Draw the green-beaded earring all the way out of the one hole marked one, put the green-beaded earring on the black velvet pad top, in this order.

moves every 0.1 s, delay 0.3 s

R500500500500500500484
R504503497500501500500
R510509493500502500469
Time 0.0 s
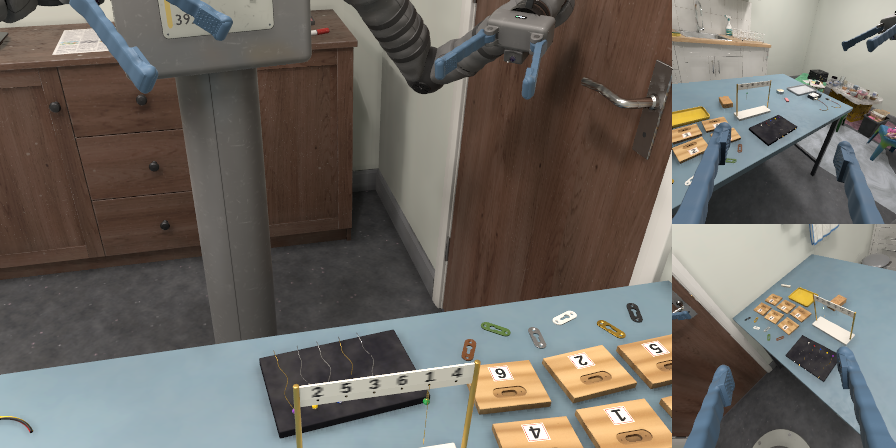C532 R462552421575560472456513411124e344557424 L555578472445526421418499557124e551610578

R520516487499504500500
R528523481499506501479
R536530475499509501500
R542535471498510501483
R545539468498512501500
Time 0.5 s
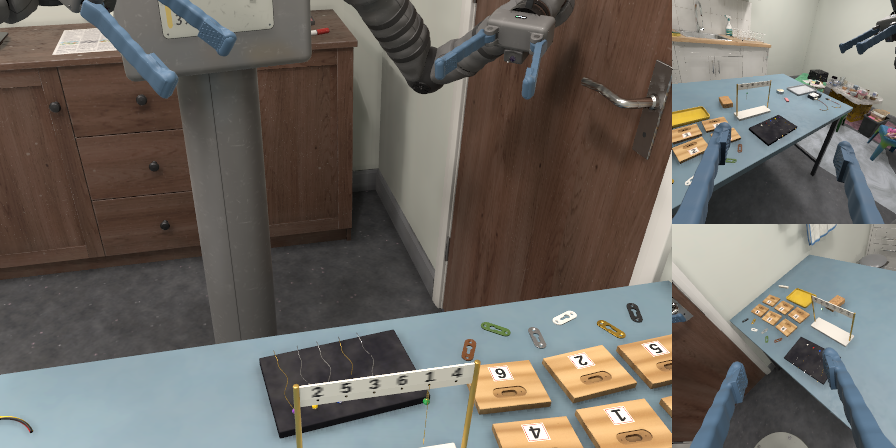C532 R466555419574560470454513412088e346558423 L555578472445526421418499557124e551610578

R547542467497512501483
R545542467497512501500e544509487
R543540469497512501500e535478483
R540538470498512501485e530440479
R538537471498512501500e533409479
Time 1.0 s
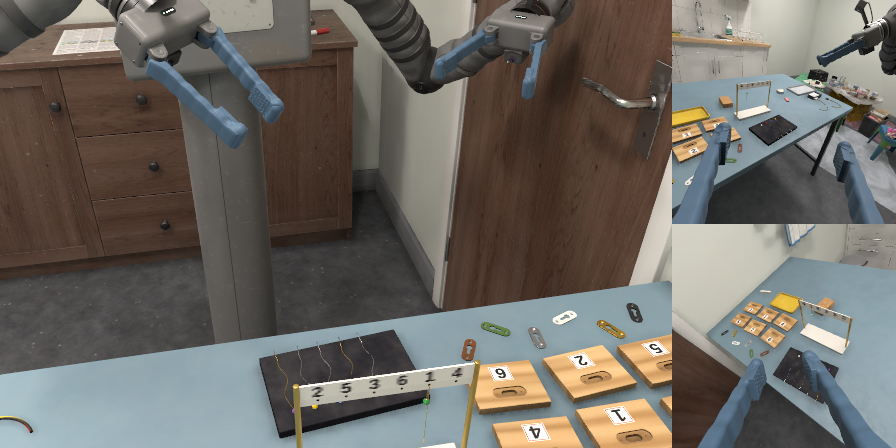C532 R482569407568561459442511419045e362564417 L555578471445526421418499557124e551610578

R534538470498512501489e544391484
R532539469498512501500e563383494
R530541466498514501500e582390507
R529543462498515502500e593415515
R529545459497517502500e592456516
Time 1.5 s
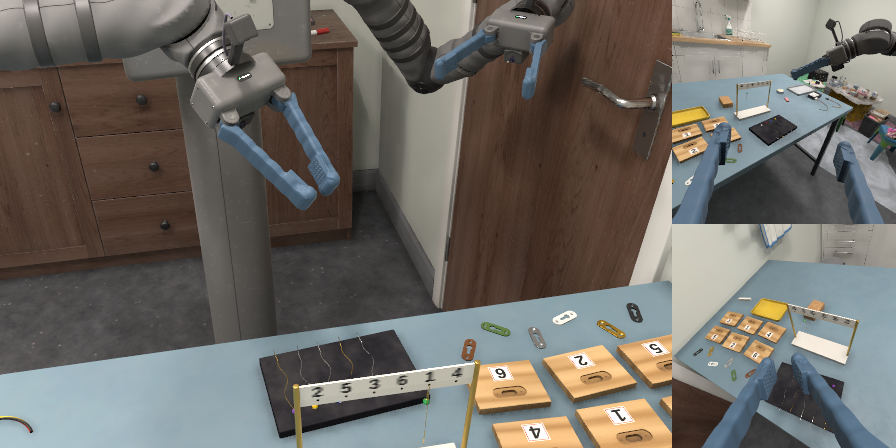C532 R499585396560560447430508429020e377544410 L555578471445526421418499557124e551610578

R528546459497518502500e583496513
R528549461497519502500e573524511
R525548465497519502500e564537510
R521545469497518502500e555541511
R515538475497515501500e544537511
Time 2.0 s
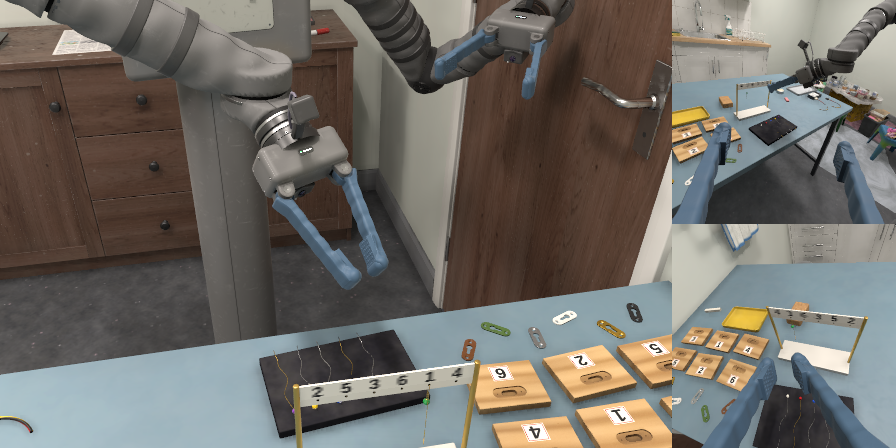C532 R511602382546559434416504445020e409516413 L555578471445526421418499557124e551610578

R510530481498512501500
R506521487499508501500
R503512493
hold
R500502499500501500500
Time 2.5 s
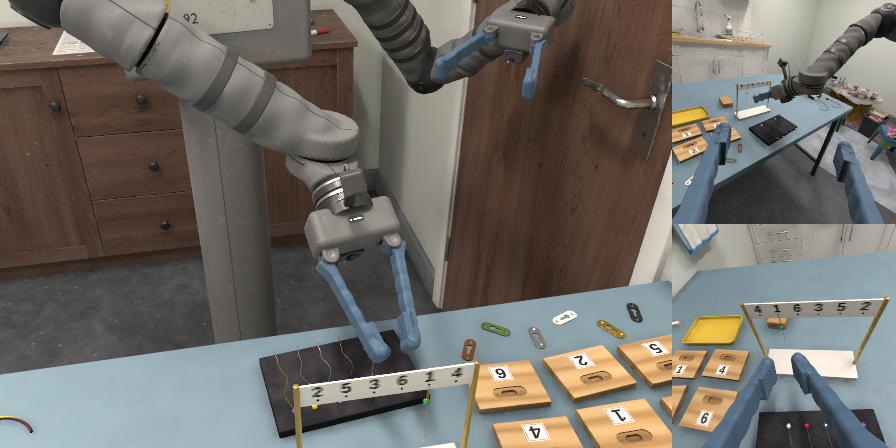C532 R518618371530558424407500464020e430530417 L555578471445526421418499557124e551610578

hold
hold
hold
R501500496
R503500492
R505501487
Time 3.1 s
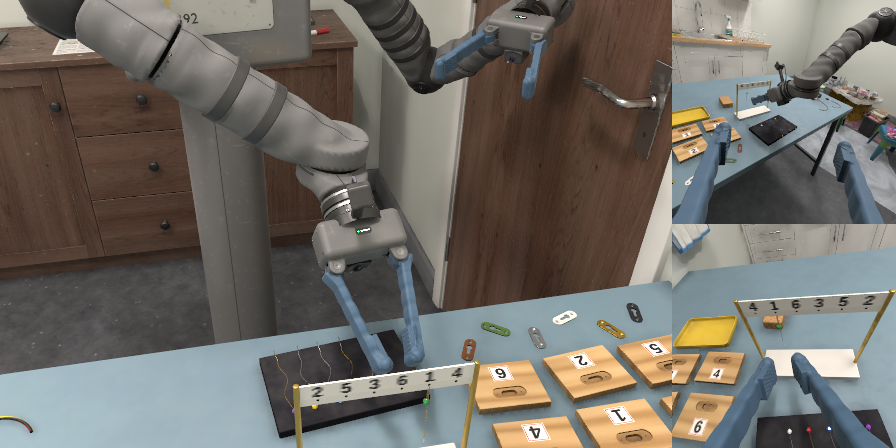C532 R518620369527558423406500466020e433533418 L555578472445526421418499557124e551610578

R506501484
R507501482
R506500481
R507500481
R506500481
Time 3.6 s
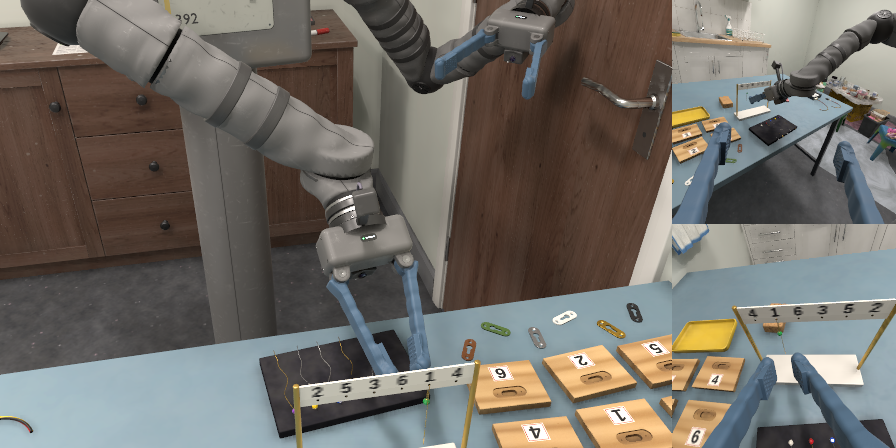C532 R520620366527558423406500467020e433535418 L555578472445526421418499557124e551610578

R506500482
R505500484
R504500488
R503500491
R502500494
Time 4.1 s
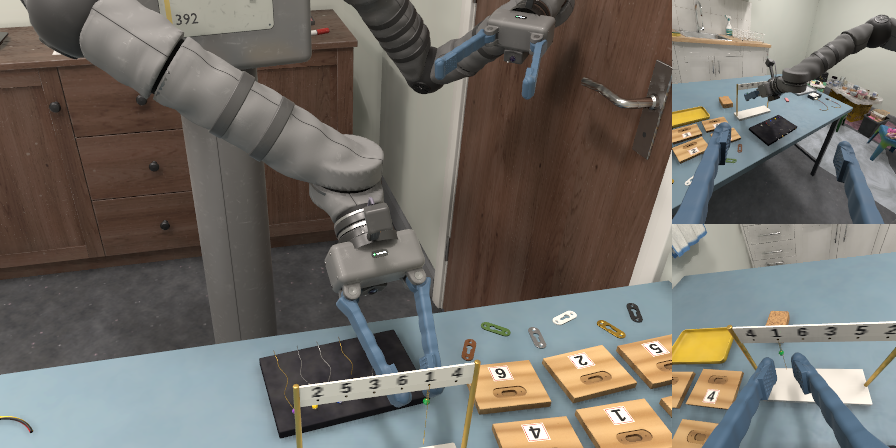C532 R522621358527558423406500467020e434538418 L555578471445526421418499557124e551610578

hold
hold
hold
hold
R500500500499500500487
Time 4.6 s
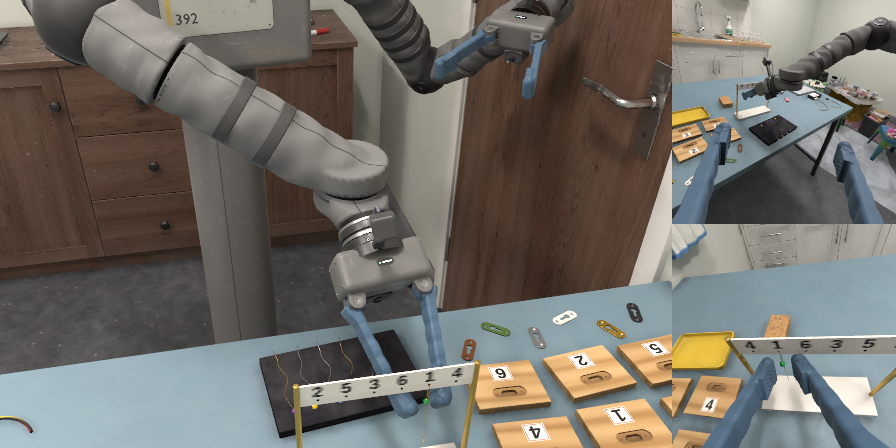C532 R523621355527558423406500466020e435540419 L555578472445526421418499557124e551610578

hold
hold
hold
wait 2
R500500500500500500497
hold
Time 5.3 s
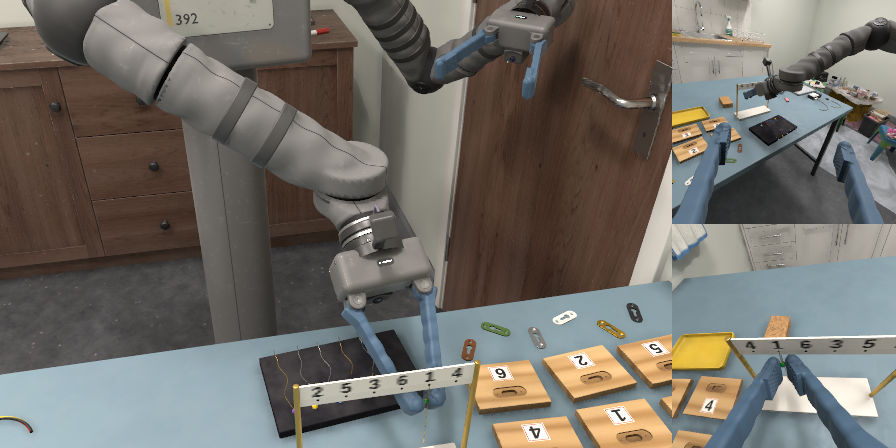C532 R523621355527557423406500466005e435540419 L555578472445526421418499557124e551610578

hold
R499499503
R497498507
R496495511
R496492513
R496488514
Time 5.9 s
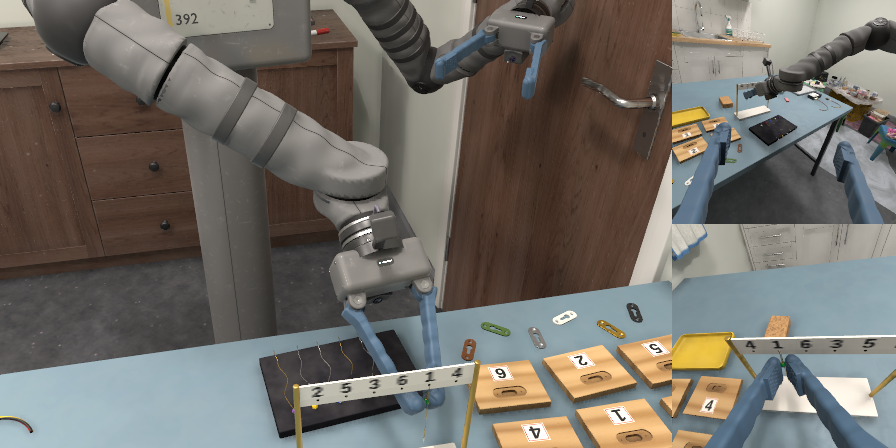C532 R523621355527557423406500466005e435540419 L555578471445526421418499557124e551610578

R497486514e498481500
R498483514
R498481512
R499480511
R499479510
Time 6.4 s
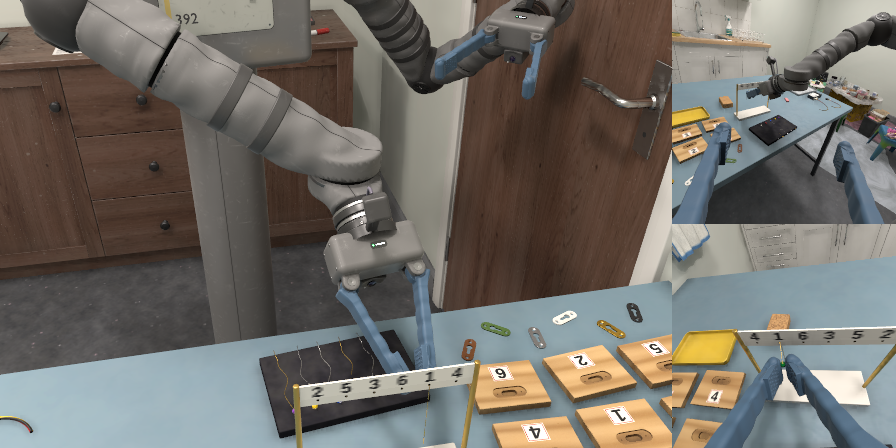C532 R522617360528557423406500466005e433536418 L555578471445526421418499557124e551610578

R500478510
R500478509
R499479508
R499481508
R499484508
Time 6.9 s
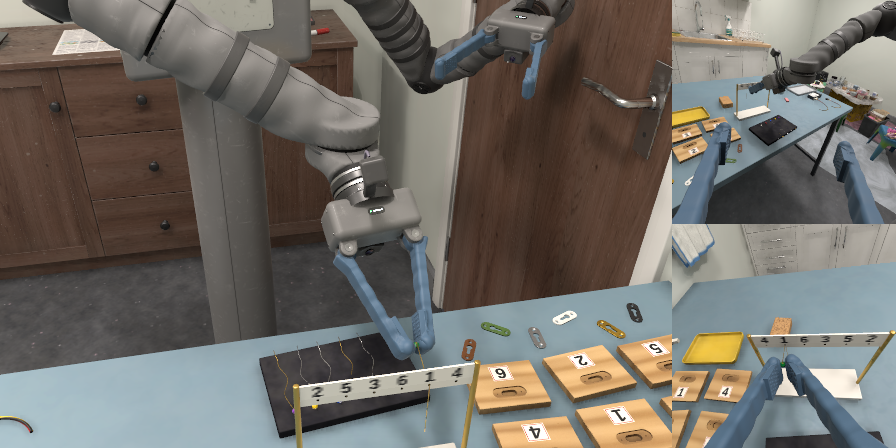C532 R521610365528557423406500466005e433528418 L555578472445526421418499557124e551610578

R500486507
R500490506
R500492505
R499495504
R499497503
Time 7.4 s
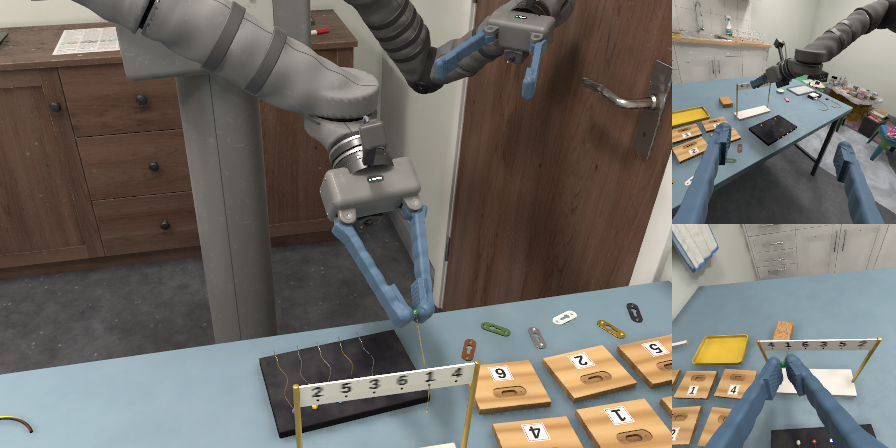C532 R521602368528557423406500466005e431522419 L555578472445526421418499557124e551610578

R499498502
hold
R500499501
R500500501
R500501502
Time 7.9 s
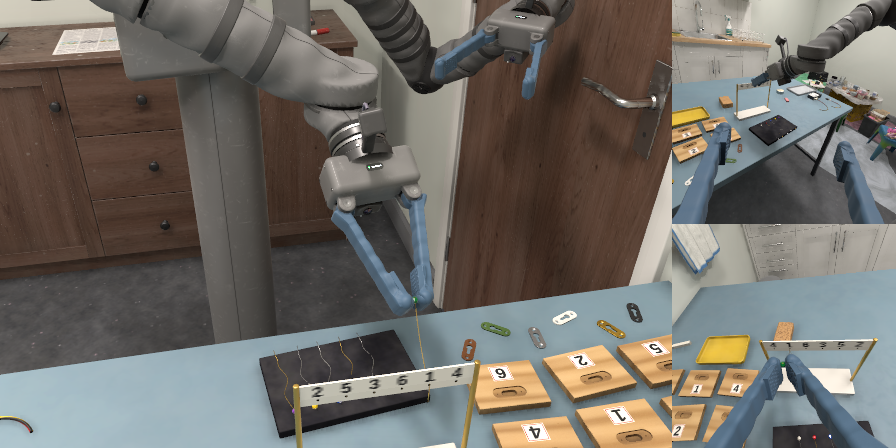C532 R521600369528557423406500466005e431520419 L555578471445526421418499557124e551610578

hold
hold
R500501501
R500501502
R500502502
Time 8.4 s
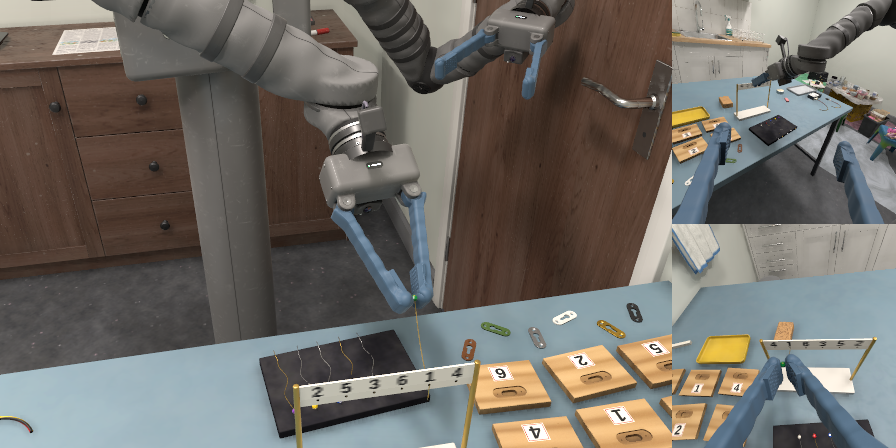C532 R521600370527557423406500466005e431520419 L555578472445526421418499557124e551610578

hold
hold
R500501501
hold
hold
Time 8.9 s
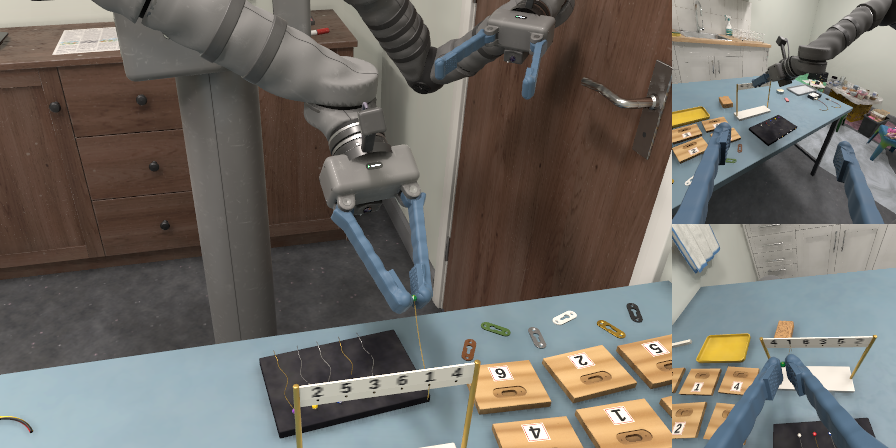C532 R521600371527557423406500466005e431520419 L555578471445526421418499557124e551610578

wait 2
R499501501
hold
R499501501
R500501501
R500501501
hold
R500501501
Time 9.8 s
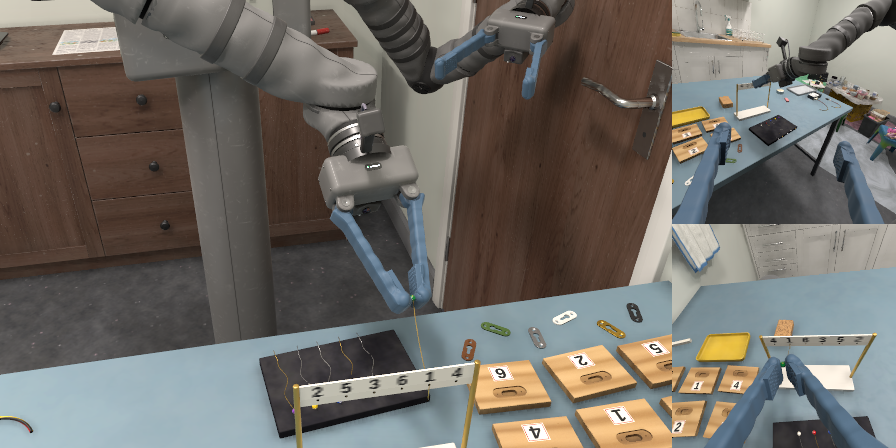C532 R521601371527557423406500466005e431520419 L555578472445526421418499557124e551610578

R500501501
R500502502
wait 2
R499501501
R499501501
R499501501
R500501501
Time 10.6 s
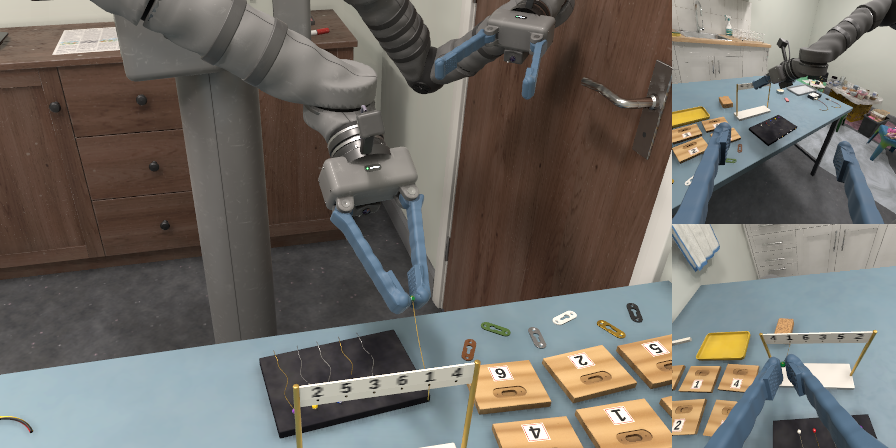C532 R521602372527557423406500466005e432521419 L555578472445526421418499557124e551610578

R500502501
hold
R500502501
hold
R500501502
R500501502
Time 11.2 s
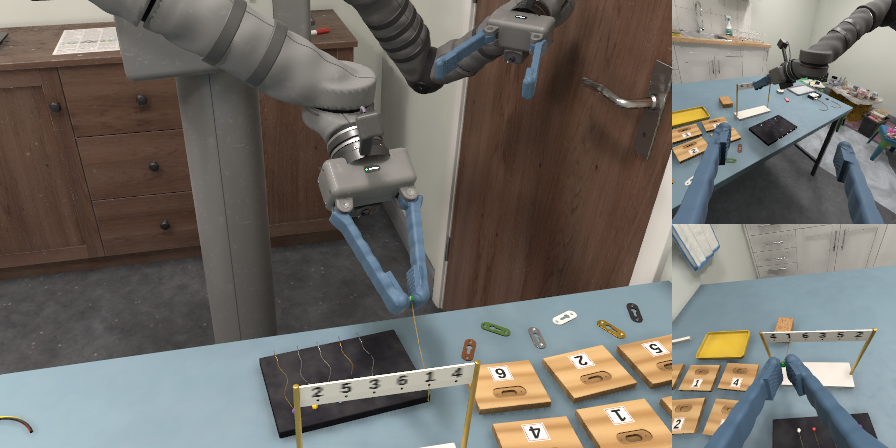C532 R520602372527557423406500466005e432521419 L555578472445526421418499557124e551610578

Re502497501
R499502501
hold
R500502501
R500501501
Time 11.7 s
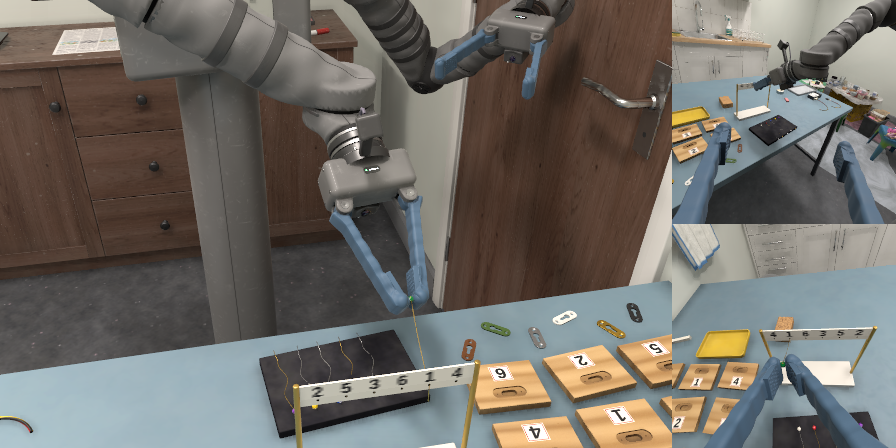C532 R520603373527557423406500466005e432521419 L555578472445526421418499557124e551610578

R500501502
R500502502
hold
R500502501
R499502501
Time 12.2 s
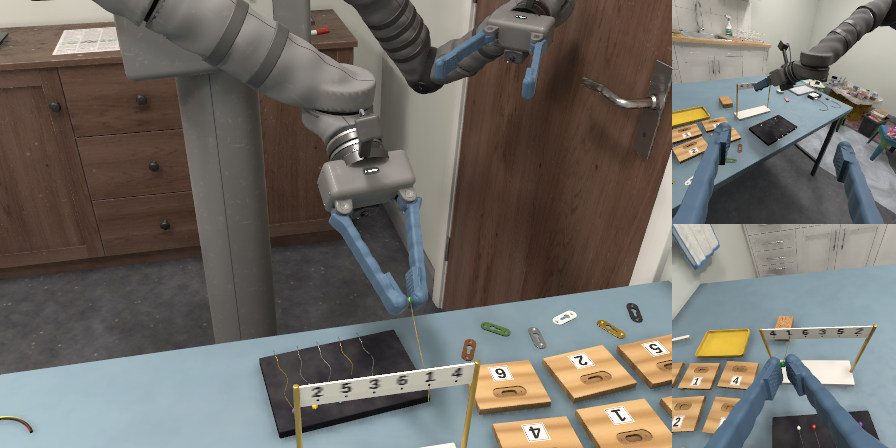C532 R520603373527557423406500466005e432521420 L555578472445526421418499557124e551610578

hold
R499502501
R500502501
hold
R500501501
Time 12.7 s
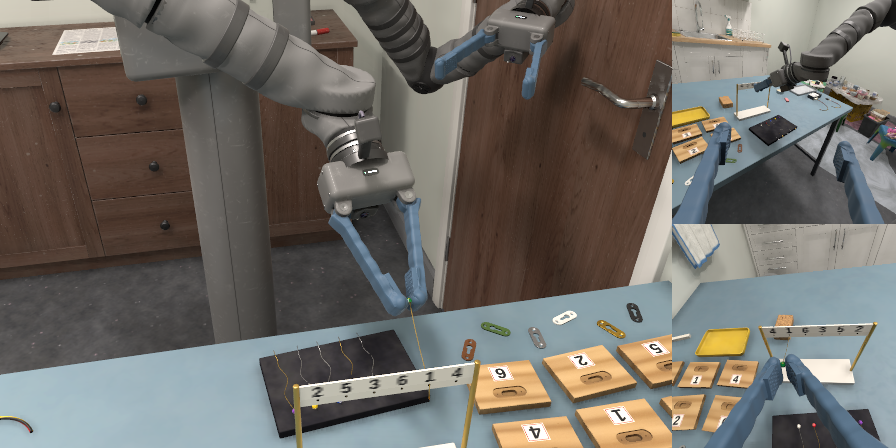C532 R520604374527557423406500466005e432521420 L555578472445526421418499557124e551610578

R500501501
R500502501
R500502501
R500502501
R500501501
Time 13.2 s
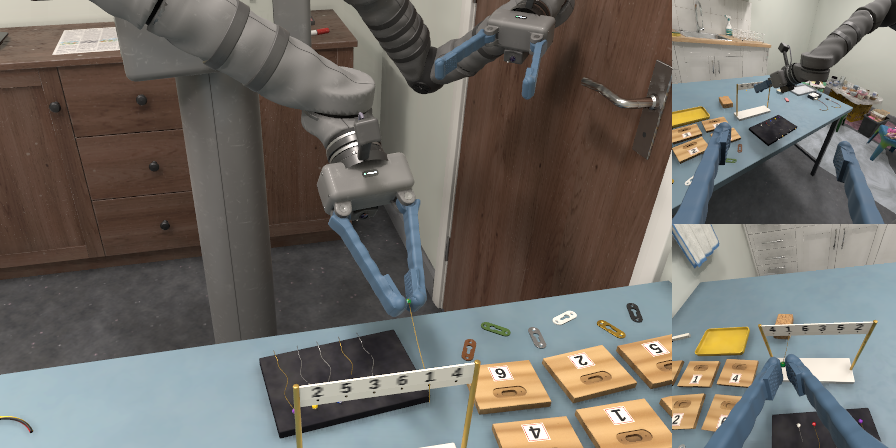C532 R520605374527557423406500466005e433521420 L555578472445526421418499557124e551610578

R500501502
R500502501
R499502501
R499502501
hold
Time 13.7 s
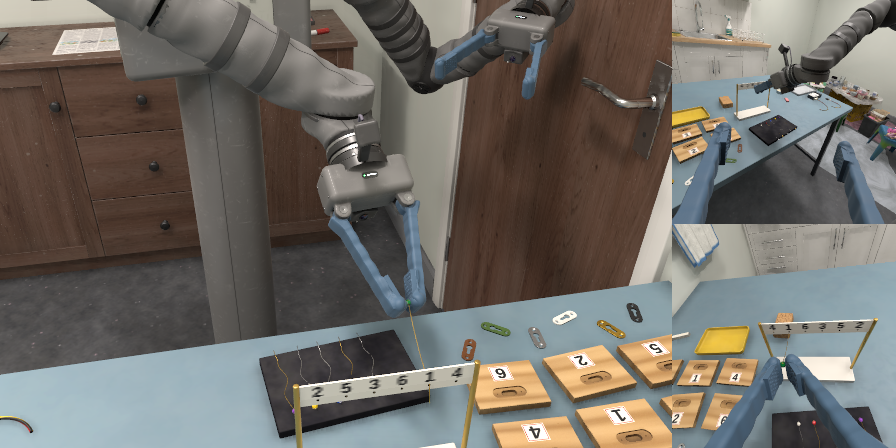C532 R520605375527557423406500466005e433522420 L555578472445526421418499557124e551610578

R500501501
hold
R500502501
hold
R500502501
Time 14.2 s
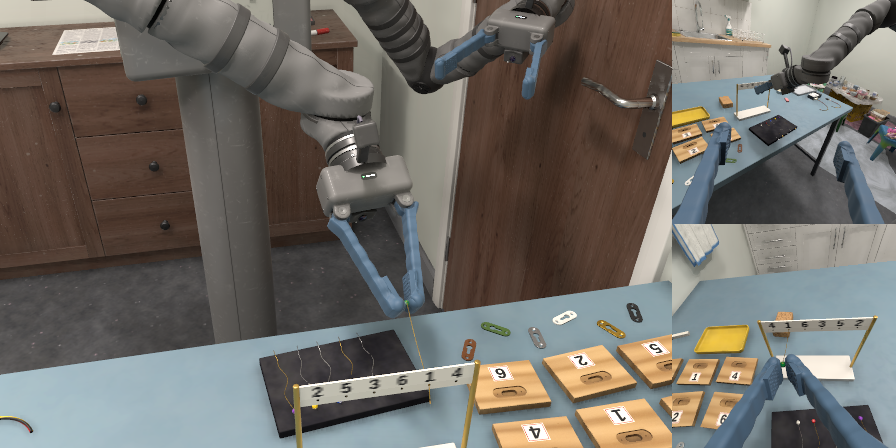C532 R520606375527557423406500466005e433522420 L555578472445526421418499557124e551610578

R500502501
hold
R500502501
hold
R500502501
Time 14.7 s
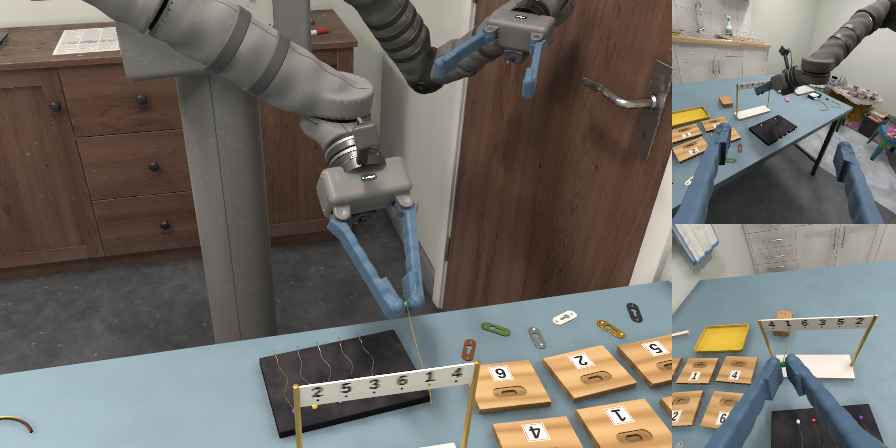C532 R520607375527557423406500466005e433522420 L555578472445526421418499557124e551610578

R500502501
hold
R500502501
hold
R500502501
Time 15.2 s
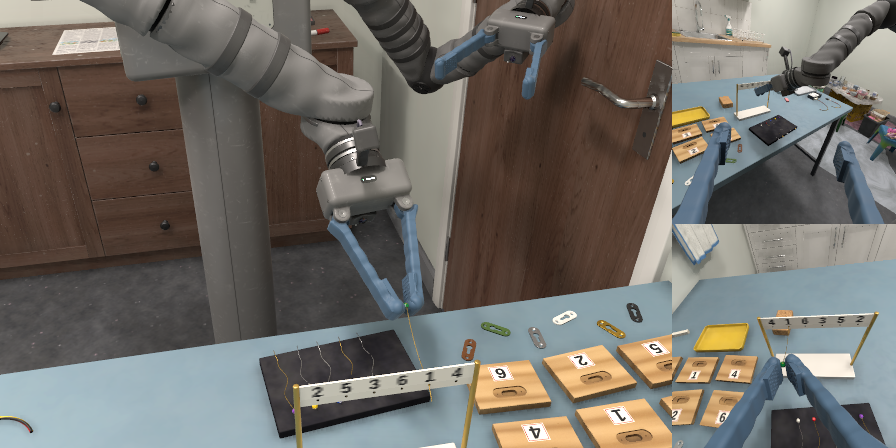C532 R520607376527557423406500466005e433523420 L555578472445526421418499557124e551610578

hold
R500502501
hold
R500502501
R500502501
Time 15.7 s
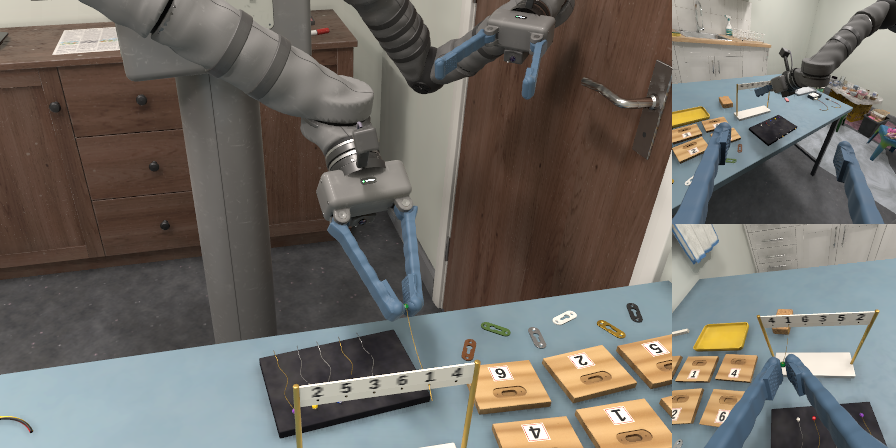C532 R520608376527557423406500466005e433523420 L555578472445526421418499557124e551610578

R499502501
R499502501
hold
R500502501
hold
